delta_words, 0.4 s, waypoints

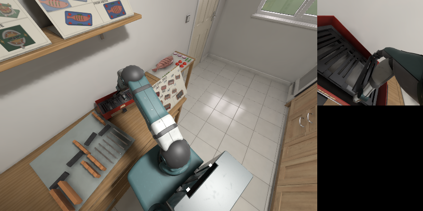R -322 767 698, 3 100 6, -61 -3 79, 96, tips 15 -23 117, 21 113 120, 4 114 121. Base. Head -38 53. Camera 896, 0 80 60, 100 0 0

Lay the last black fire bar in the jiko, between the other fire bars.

R left 2 down 16 away 6 tipaway 1t499509503i499486505m500492502 B500500500
